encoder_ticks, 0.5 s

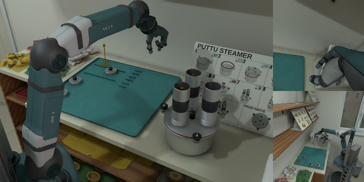R joints -22 9 82 49 22, 584 242 272, 0 24 -97, 100 8 2, 14, tips 15 27 124, 15 67 126, 7 43 74. Torso joints 474. Base. Camera 60 -690 781, 35 75 -56, 90 -43 -2
1796,2151,2979,2606,2302,14,15,27,124,15,67,126,7,43,74,474,0,0,2048

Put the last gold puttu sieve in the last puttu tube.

1668,2219,2942,2545,2434,14,15,26,124,15,67,125,6,44,73,474,0,0,2048
